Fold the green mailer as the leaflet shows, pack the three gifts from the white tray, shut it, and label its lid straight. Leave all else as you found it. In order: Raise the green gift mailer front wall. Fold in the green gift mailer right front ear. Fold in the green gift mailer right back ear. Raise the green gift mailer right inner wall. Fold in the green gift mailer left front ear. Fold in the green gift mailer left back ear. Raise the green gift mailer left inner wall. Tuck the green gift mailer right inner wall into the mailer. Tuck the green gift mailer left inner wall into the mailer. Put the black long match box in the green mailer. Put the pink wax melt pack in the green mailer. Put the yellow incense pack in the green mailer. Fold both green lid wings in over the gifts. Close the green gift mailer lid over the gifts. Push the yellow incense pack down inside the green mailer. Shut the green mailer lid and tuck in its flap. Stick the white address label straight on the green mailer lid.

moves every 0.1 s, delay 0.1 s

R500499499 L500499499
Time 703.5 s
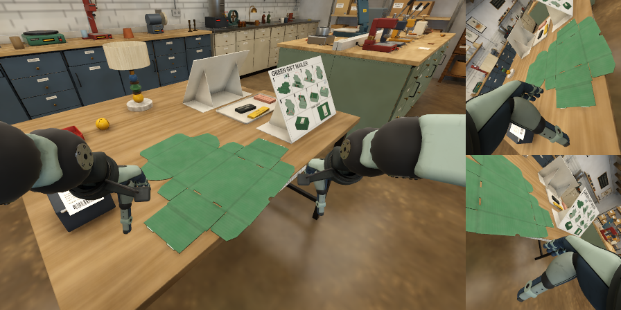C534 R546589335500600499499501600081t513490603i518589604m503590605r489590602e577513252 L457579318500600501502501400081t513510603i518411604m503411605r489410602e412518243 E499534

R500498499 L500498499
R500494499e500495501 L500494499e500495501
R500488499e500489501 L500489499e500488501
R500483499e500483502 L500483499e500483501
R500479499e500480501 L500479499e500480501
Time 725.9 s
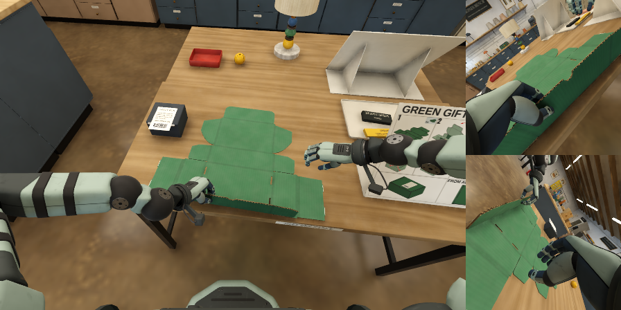C554 R561634333481596522407475528026t513520605i517558605m503559605r490560602e609542273 L486650315532595498468509406000t515465603i518455604m506456605r489458602e396581283 E500554

hold
hold
R490501480502499500500 L499501499t504470481m498512493r501504498
R481502461504498500500 L499502498
R478502452505497501500e509496485 L498505498
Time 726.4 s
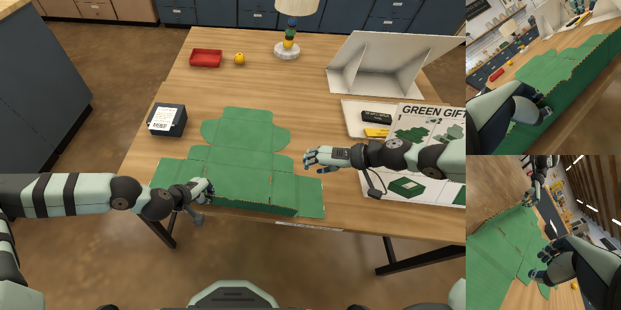C554 R557634325480595524407474526026t513520605i517558605m503559605r490560602e610540270 L486651315531595498468508405000t515465603i518455604m504456605r489458602e396581282 E500554

R478502453505497501500e510500486 L499508500e500509498
R478503454505497500500e509502488 L500508506500499500500
R478505455505497500500 L500509509
R479508457505497501500 L500509508
R481512460505497501500
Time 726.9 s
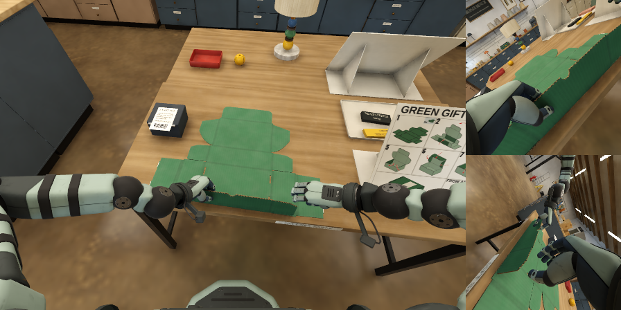C554 R546637302478592533406471518026t513520605i517558605m503559605r490560602e615543265 L487652319533595499469510405000t516464602i518454604m503457604r490459602e396583283 E500554

R488526474505497500500
R494540487505497500500 Lt502472483i498518491
R498548496504497501500
R501546501504497501500
R510528516503498501500
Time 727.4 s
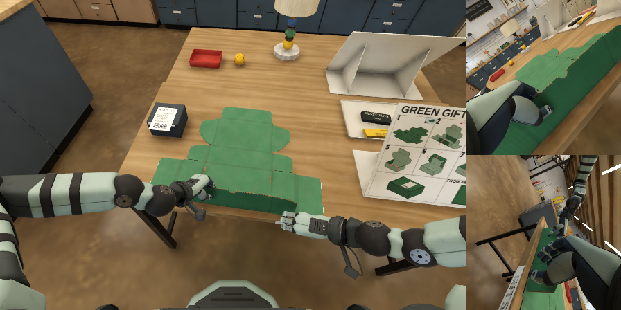C554 R542657295475589539406469511026t513520605i517559605m503559605r490559602e619566270 L486652319532595499469510405000t516463602i518453604m503457605r490459602e396583283 E500554

R516508531501499503500
R511497537494499505500 L499507497
R500496537488499506500 Lt502473483i498519490m501513492r501503499
R488496534485499506500
R479496530485499506500
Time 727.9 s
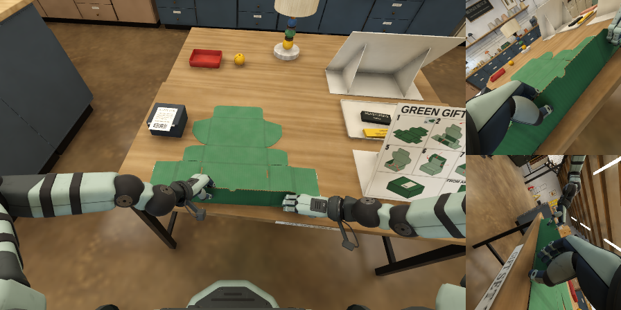C554 R544658312467590527408462513026t513520605i517559605m503559605r490558602e613566278 L486652319533595500470510405000t516462601i518452604m504457604r490460601e396583283 E500554

R475496522486500504500
R474495516486500501500 Lt501474484i498521489m500512493r499500500
R475495509485500497500r499505501
R470495508485500494500m499505501r499507501 Lt502473483i498518491m500510495r500502499
R464497506484499491500m499509502r498509501 Lt502473483r501501499
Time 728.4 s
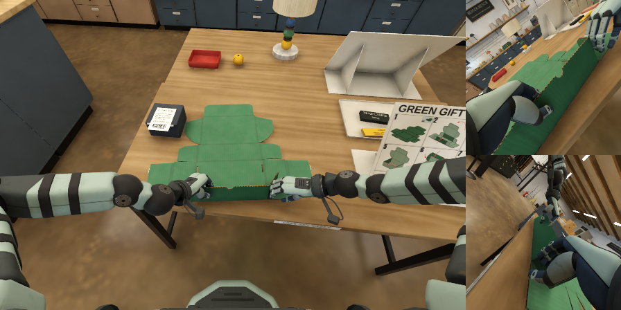C554 R535656319464593505410463523022t513520605i517559605m504551604r490553601e604565287 L484652321531595501471510405000t515463602i518452604m504457604r489461601e394583284 E500554

R496501502500500499500t500501499i500498500 L498502501499500499500 B500500500
Rt500501500m498511502r498511501 L499502501500500500500
Rm498510501 Lr500503499
Rr499508501
hold
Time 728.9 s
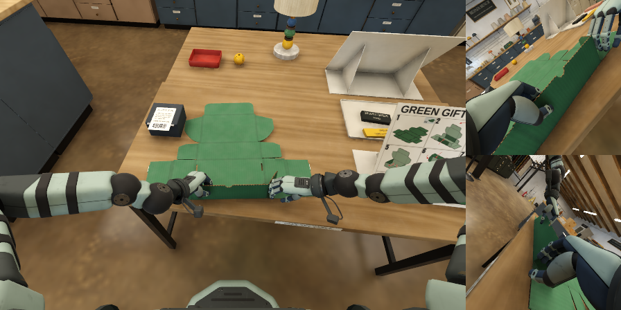C554 R536656318463593504410463524024t513521605i517557605m503557605r489557602e606564285 L484651321531595502472511405000t517463602i520452604m504457605r490461601e395583282 E500554

R497500502501498498500t500499500i500502500m499508501r499509501 L502504496r500501500
R502501505506496497500 L502509496
R507503508512493497500r499509501 L502513496r500499500
R511503509515491496500m499505500r499508501 L501513494
R512503509516491496500 L500512493
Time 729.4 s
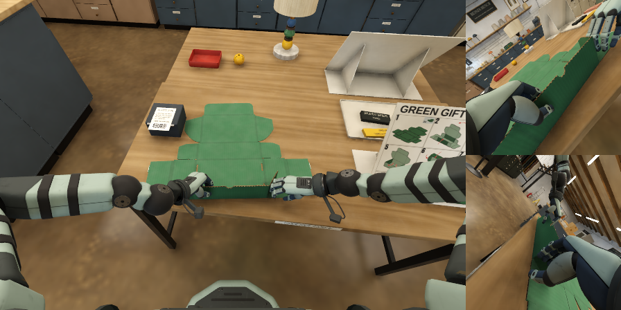C554 R539657321466593515407464511028t513520605i517559605m503564606r489563602e606564286 L484652321532595503472512405000t517463602i520452604m504457605r489460601e395584283 E500554

R513505508516491497500m500498500 L500512493r501502499
R513505505514492497500m501495499r500501501
R509503503509495498500m501495499r500499500 Lr501503498
Rr500497500
Rr500496500
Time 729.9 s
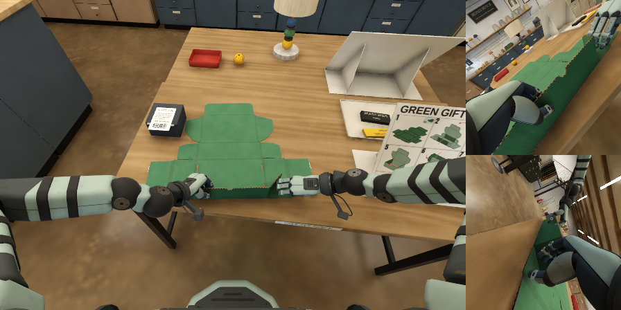C554 R544659324466589529406467494027t513520605i517559605m503560605r489565603e606565286 L485652320533595503472512405000t517463602i520453604m504457605r490461601e395584282 E500554

Rr500496500
Rr501497499
Rr501497499
R501500500
R501501500
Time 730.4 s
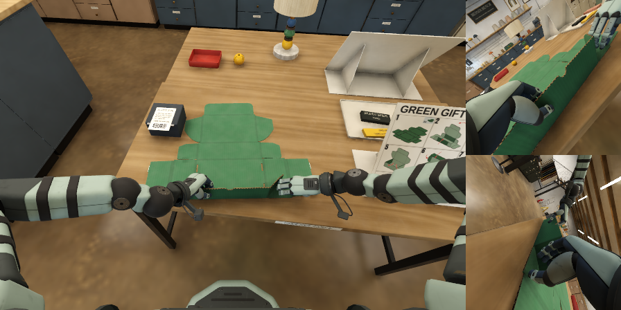C554 R544659324467590529406467494027t513520605i517559605m503560605r490559602e606565286 L485652320533594503472512405000t518463602i520453604m504457605r490461601e395584282 E500554

hold
hold
R499500502499500500500r499500500
R496499510495500501500
R491498519491499502500
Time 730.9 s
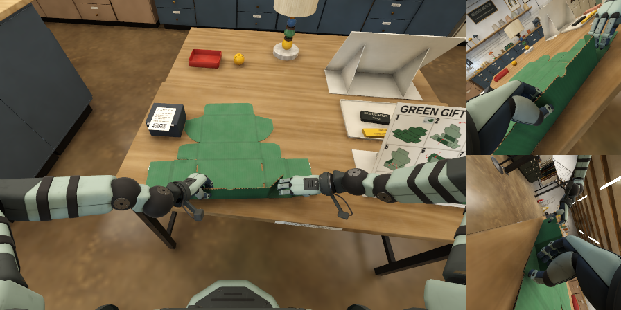C554 R544659324466590528406467494027t513520605i517559605m503560605r490559602e606565286 L485652320533595503472512405000t518463602i520453604m504457605r490461601e395584282 E500554

R483497523488499503500
R475497521487499503500r500501500
R473497515486500501500
R474496509486501498500
R476495504486501494500m500500501
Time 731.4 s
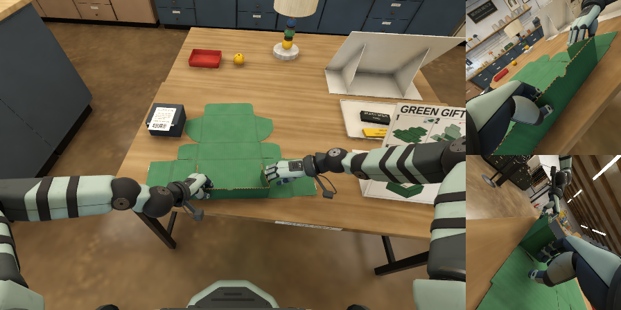C554 R532657333464593504407464503026t513520605i517559605m503559605r489559602e596569294 L485652320533594503472512405000t518463602i520453604m504457605r490461601e395584282 E500554

R478495500487500492500
R478496496487499491500
R479497492488499491500
R481497488492500494500
R486498487i500502501
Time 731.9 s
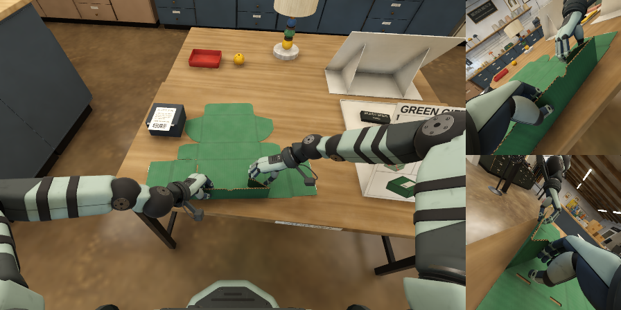C554 R521656330477596483403479508026t513520605i517558605m503559606r489559602e585564300 L485652320533594502472512405000t518463602i520453604m504457605r490461601e396584282 E500554

R501495498501500501500
R515491510504500503500
R519489512507500505500i501500500
R516490506508500506500
R514490503508500506500e519501490
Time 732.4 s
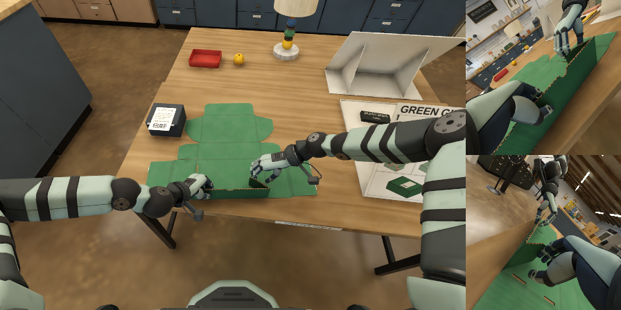C554 R526651332472595491404472507027t513520605i518559606m503559606r489559602e590562297 L485652320533594502471512405000t518463602i520453604m504457605r490461601e395584282 E500554

R514488503507502506500t500499500r500501500
R514476504503507507500t500496499i500505499m500504499r500504500
R515465506499513508500t500492499i500508499m500507499r500507500
R517464514498516509500t500492500i499508500m500508500r500508500
R519472523497517509500r500505500 L501510496
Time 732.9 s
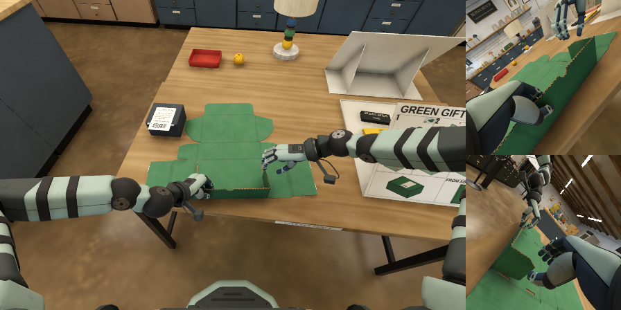C554 R532639335460592500410461518037t513515604i518565605m503564605r489564602e600559290 L485652320533594502472512405000t518463602i520453604m504457605r490461601e395584282 E500554

R520487532497517509500 L501502495498501502500
R520501540497517509500 L501492494498502501500
R519510541497517509500 L501484494499502500500
R517515538497517509500 L500477493500502500500
R514525531499513507500 L500475492
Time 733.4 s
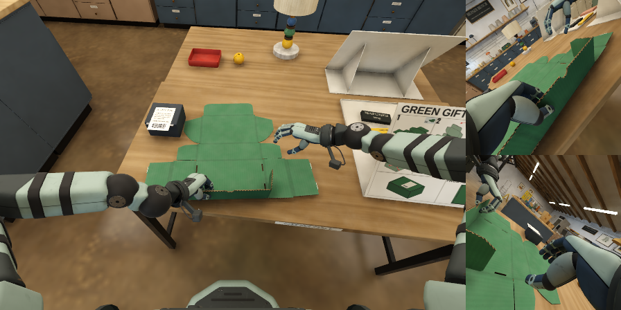C554 R543637355447584510429449549044t513511605i517568606m503568606r489568602e605570286 L484647316532595500469511406000t517464602i520453604m504457605r490461600e394579281 E500554

R511537527500509505500 L500475493500502500500
R507547520500505502500 L500477495t501471482i496517492r500501500e499486500
R504549513 L500479495499502500500e499487500
R501532505 L500486496
R500512500
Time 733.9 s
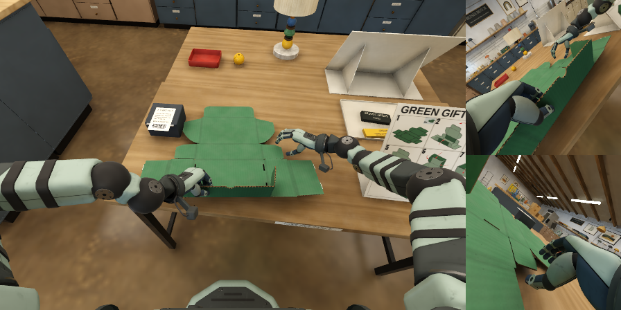C554 R547659365444582514436446555044t513512604i517568606m503568606r489568602e594595290 L485636314532595499466510406000t518464602i520453604m504457605r490462601e394572281 E500554

L500498498
hold
L500500500
Rt499498500
R494500499500499500500
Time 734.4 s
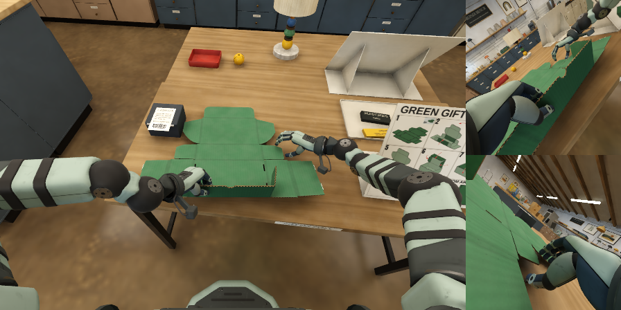C554 R547659366444582515436446555043t513512604i517568606m503568606r489568602e594595290 L485636314532595499466510406000t518464602i520453604m504457605r490462601e394572281 E500554

R483500500500498500500
R475500502500497500500t499497500
R473500502500496500500t500497500
R477501501 L499508498
R487501499 L500523496
